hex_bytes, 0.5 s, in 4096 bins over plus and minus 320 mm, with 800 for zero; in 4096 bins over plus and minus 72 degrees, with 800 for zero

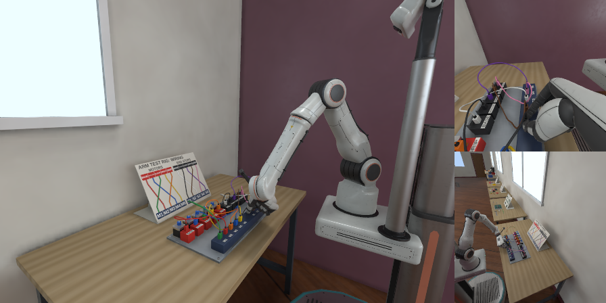R 121 460 954, -39 79 47, 77 -1 64, 0, tips 18 52 177, 23 78 178, 9 64 89, -15 61 79, -31 60 72. Base. Camera 533, 0 19 98, 100 -2 0

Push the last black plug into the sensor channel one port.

7F47FD80D800800800FFF7E87CC8187FA82B819800800800800800800800800800800800800
